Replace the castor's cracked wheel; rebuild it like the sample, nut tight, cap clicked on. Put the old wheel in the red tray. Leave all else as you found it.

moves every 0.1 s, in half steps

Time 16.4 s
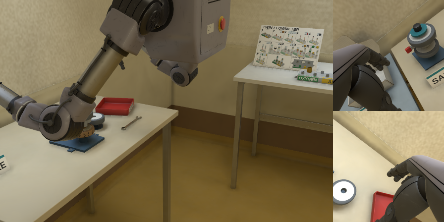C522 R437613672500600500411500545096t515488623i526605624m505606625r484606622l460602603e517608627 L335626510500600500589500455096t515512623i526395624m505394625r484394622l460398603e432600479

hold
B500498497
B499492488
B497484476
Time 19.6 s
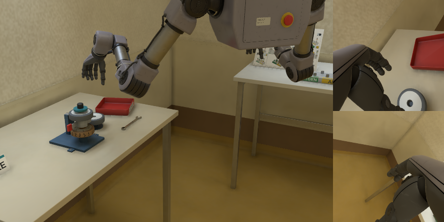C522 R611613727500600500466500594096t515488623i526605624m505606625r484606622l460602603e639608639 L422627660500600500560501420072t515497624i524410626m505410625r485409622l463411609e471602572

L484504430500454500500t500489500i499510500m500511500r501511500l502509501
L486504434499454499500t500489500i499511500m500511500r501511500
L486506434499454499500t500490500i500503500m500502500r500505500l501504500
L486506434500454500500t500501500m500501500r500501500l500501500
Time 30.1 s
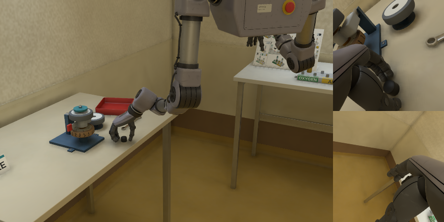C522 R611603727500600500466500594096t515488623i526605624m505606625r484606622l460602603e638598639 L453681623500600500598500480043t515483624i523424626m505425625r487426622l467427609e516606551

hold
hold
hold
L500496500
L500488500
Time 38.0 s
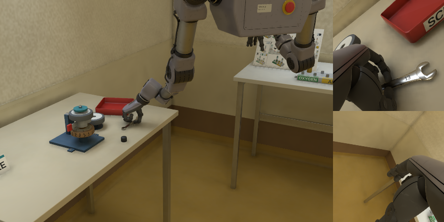C522 R611603727500600500466500594096t515488623i526605624m505606625r484606622l460602603e638598639 L458685671500600500598500480002t515467607i522444609m505456569r489460561l473462555e512599601

L500494500
L501488499m500500497r500499498l500499498
L501482499
L500478500
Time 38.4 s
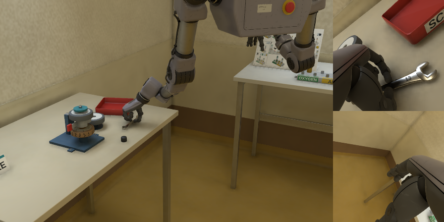C522 R611603727500600500466500594096t515488623i526605624m505606625r484606622l460602603e638598639 L458683671500600500598500480002t515467608i522445609m505456566r488459558l473462553e513600599

L497464500500502500500t501495499i500504499m500500499r500499499l500499499
L496450499500504500500
L489432492499508499500
L481420485499512499500
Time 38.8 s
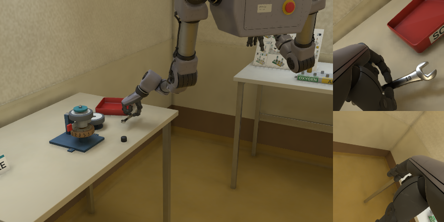C522 R611603727500600500466500594096t515488623i526605624m505606625r484606622l460602603e638598639 L457673670500600500597500477001t515467609i522445609m505456565r488458557l472461552e515602594

L470418474498516496500
L463424467498520496500
L454434461497522497500
L450438457497524497500
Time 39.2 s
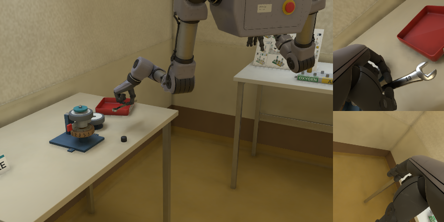C522 R611603727500600500466500594096t515488623i526605624m505606625r484606622l460602603e639598639 L450658664503600499593497464001t515467609i522445609m505456565r488458557l472461552e511605584

L445446453496524496500
L442454450497524494500
L441460449497526494500
L439464448496528496500
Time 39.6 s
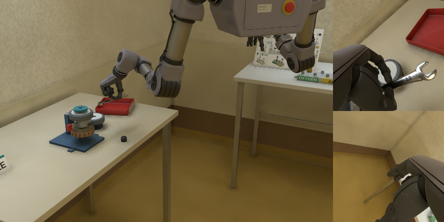C522 R611603727500600500466500594096t515488623i526605624m505606625r484606622l460602603e639598639 L438648654505600496585493448001t515467609i522445609m505456565r488458557l472461552e497604572

L438468446496528496500
L437472445496526496500
L437476445496526496500
L435478443497526497500
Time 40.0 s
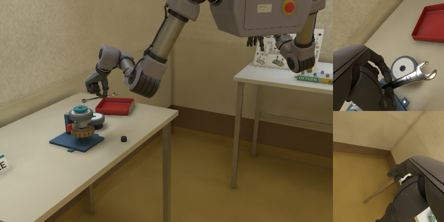C522 R611603727500600500466500594096t515488623i526605624m505606625r484606622l460602603e639598639 L425642642507599491573489433001t515467609i522445609m505456565r488458557l472461552e478596557

L435482443497526497500
L437486442497524497500
L432488441496524496500
L432492441494522497500
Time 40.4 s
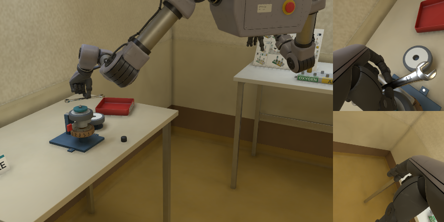C522 R611603727500600500466500594096t515488623i526605624m505606625r484606622l460602603e639598639 L412639630507599487559486421001t515467609i522445609m505456565r488458557l472461552e462581545

L432494441496520499500
L434498439499518499500
L432504438499514499500
L434508442499510499500t501495497i500503499
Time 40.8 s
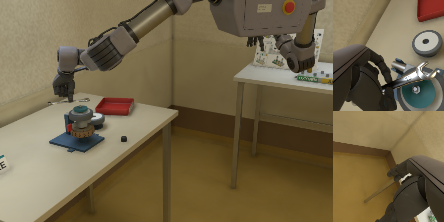C522 R611603727500600500466500594096t515488623i526605624m505606625r484606622l460602603e639598639 L398638617506599484548483414001t515467609i522445609m505456565r488458557l472461552e452567539

L444514452
L458518463
L478520479
L493520493
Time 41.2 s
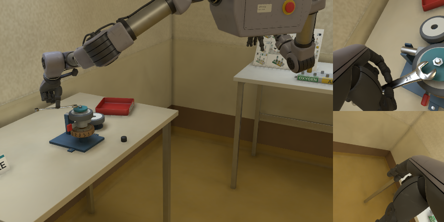C522 R611603727500600500466500594096t515488623i526605624m505606625r484606622l460602603e639598639 L389642609506599484546483413001t515467609i522445610m505456565r488458557l472461552e451565540

L500520500
L501518501499500501500
L501510501
hold
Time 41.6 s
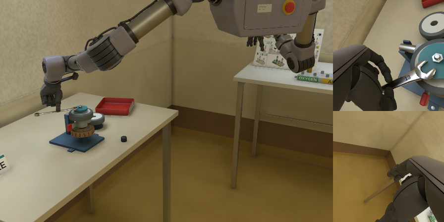C522 R611603727500600500466500594096t515488623i526605624m505606625r484606622l460602603e638598639 L389645609505598483546483413001t515467609i522445610m505456565r488458557l472461552e452568542

hold
hold
hold
L501498501500498503500
L502496504499498504500
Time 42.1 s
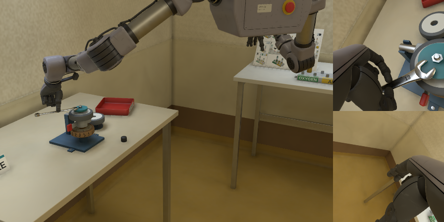C522 R611603727500600500466500594096t515488623i526605624m505606625r484606622l460602603e638598639 L389645609505599483547483413001t515467609i522445610m505456565r488458557l472461552e452569542

L503498506497498506500
L503498506499498504500
L506500503
L504500501
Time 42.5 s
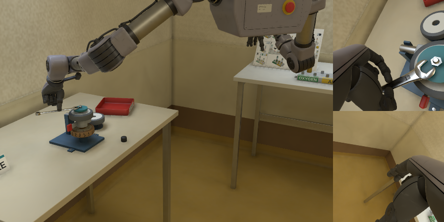C522 R611603727500600500466500594096t515488623i526605624m505606625r484606622l460602603e638598639 L390645610502598482549484414001t515467609i522445610m505456565r488458557l472461552e453569541

L506500503
hold
L506500503
L506500503
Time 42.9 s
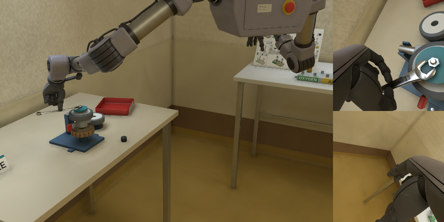C522 R611603727500600500466500594096t515488623i526605624m505606625r484606622l460602603e638598639 L390645611502598482549484414001t515467609i522445610m505456565r488458557l472461552e453569541

L509500503
L501500501
L499500499
L499500499
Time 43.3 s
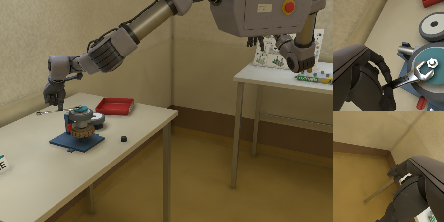C522 R611603727500600500466500594096t515488623i526605624m505606625r484606622l460602603e638598639 L391645611502598483549484414001t515466609i522444610m505456565r488458557l472461552e453569541

hold
hold
hold
hold
L497500497
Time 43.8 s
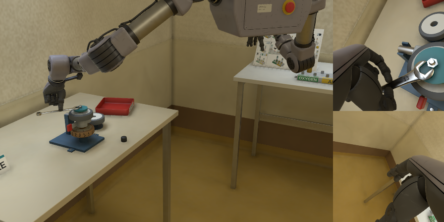C522 R611603727500600500466500594096t515488623i526605624m505606625r484606622l460602603e638598639 L391645611502598482549484414001t515467609i522444610m505456565r488458557l472461552e453569541

L494500494
L491500492499498501500
L491500495
L496500496499498501500
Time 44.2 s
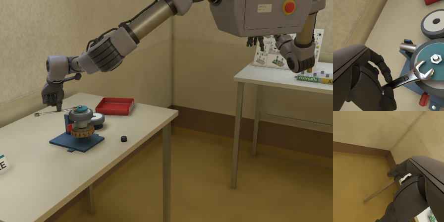C522 R611603727500600500466500594096t515488623i526605624m505606625r484606622l460602603e638598639 L389645609502598482549483415001t515467609i522444610m505456565r488458557l472461552e453569541

hold
L500498500
hold
hold
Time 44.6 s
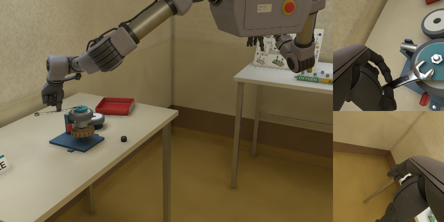C522 R611603727500600500466500594096t515488623i526605624m505606625r484606622l460602603e638598639 L389645609502598482550483415001t515467609i522444610m505456565r488458557l472461552e453569540

L500500500
hold
L501500501
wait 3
L500500503
L503500506500502503500i500504497
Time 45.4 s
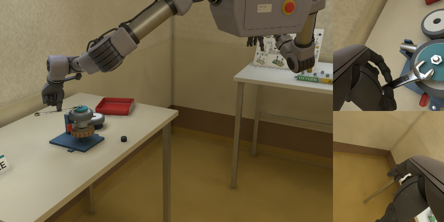C522 R611603727500600500466500594096t515488623i526605624m505606625r484606622l460602603e638598639 L389645610501598482550483415001t515467609i522444610m505456565r488458557l472461552e453569541

L506500508
L507500507
L506500506
L503500503
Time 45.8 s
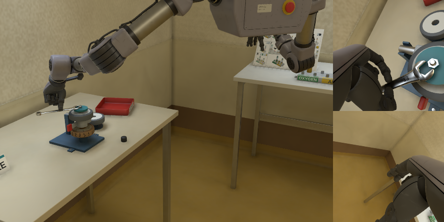C522 R611603727500600500466500594096t515488623i526605624m505606625r484606622l460602603e638598639 L391645611500598482549484414001t515467609i522445609m505456565r488458557l472461552e454570541

L504500501
L506500503
L506500503
L509500503
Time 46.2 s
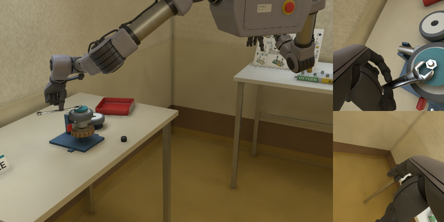C522 R611603727500600500466500594096t515488623i526605624m505606625r484606622l460602603e638598639 L391645611500598482549484415001t514466608i522445609m505456565r488458557l472461552e454570541

L500500500
hold
hold
L499498499
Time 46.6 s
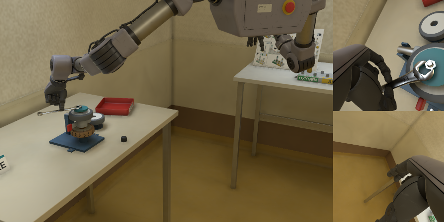C522 R611603727500600500466500594096t515488623i526605624m505606625r484606622l460602603e638598639 L391645611500598482549484414001t515467608i522445609m505456565r488458557l472461552e454570541

hold
hold
L496500496
L493500493
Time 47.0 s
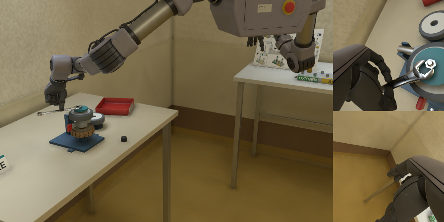C522 R611603727500600500466500594096t515488623i526605624m505606625r484606622l460602603e638598639 L391645611500598482549484414001t515467608i522445609m505456565r488458557l472461552e454570540

L490500493
L491500495
L496500496501500501500
L498500496500498503500
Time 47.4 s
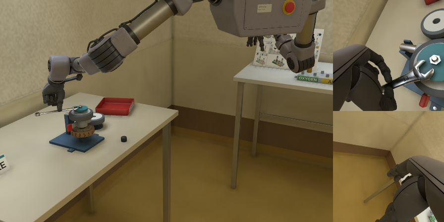C522 R611603727500600500466500594096t515488623i526605624m505606625r484606622l460602603e638598639 L390645610499598482549485414001t515467608i522445609m505456565r488458557l472461552e454569540

hold
hold
hold
hold
L500500503499500501500
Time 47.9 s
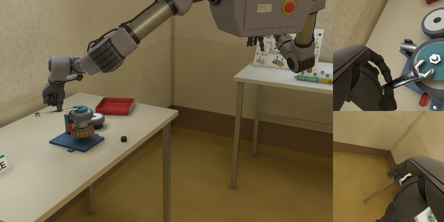C522 R611603727500600500466500594096t515488623i526605624m505606625r484606622l460602603e638598639 L390645609499598482550485415001t515467608i522445609m505456565r488458557l472461552e454569540

L502498507499502504500
L504498510499502504500
L506500506
L506500503
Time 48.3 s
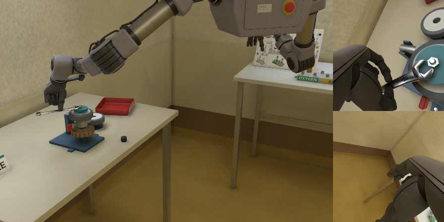C522 R611603727500600500466500594096t515488623i526605624m505606625r484606622l460602603e638598639 L390645611497598481550485415001t515467608i522445609m505456565r488458557l472461552e455571540

L504500501
L503498503
L504498504
L507500504
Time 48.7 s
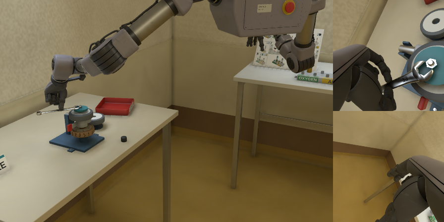C522 R611603727500600500466500594096t515488623i526605624m505606625r484606622l460602603e638598639 L391645611497598481550485415001t514466608i522445609m505456565r488458557l472461552e455571540

L509502503
L500500500
L499500499
hold
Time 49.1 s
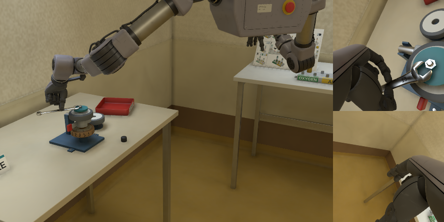C522 R611603727500600500466500594096t515488623i526605624m505606625r484606622l460602603e638598639 L391645611497598481550485415001t515466608i522445609m505456565r488458557l472461552e455571540

hold
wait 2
L497500497
L496500496
L494500494
